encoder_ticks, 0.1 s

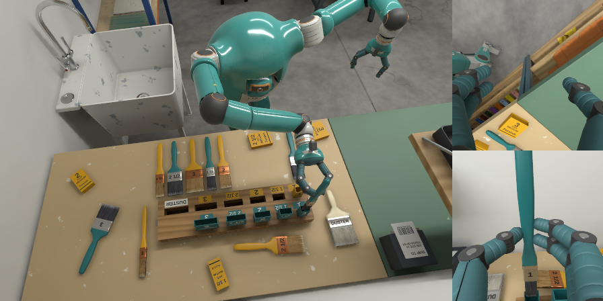R joints 133 45 -104 102 -157 92 23, 695 -98 273, 96 -29 -6, -29 -96 0, 10, tips 0 -13 143, 12 14 145, -12 13 145. L joints 138 132 -92 133 -69 105 62, 279 427 176, -1 0 -100, 85 52 -1, 92, tips 0 55 146, 12 -54 147, -12 -54 147. Torso joints 396. Base. Camera 842 -411 1010, -46 14 -88, 37 93 -5
3559,2559,862,3203,266,3094,2315,10,0,-13,143,12,14,145,-12,13,145,3624,3553,996,3557,1259,3238,2753,92,0,55,146,12,-54,147,-12,-54,147,396,0,0,2048

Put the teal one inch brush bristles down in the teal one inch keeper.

3564,2545,828,3202,272,3090,2348,0,0,3,136,12,-1,139,-12,0,140,3622,3553,992,3558,1257,3235,2752,93,0,55,145,12,-54,147,-12,-54,147,398,0,0,2048
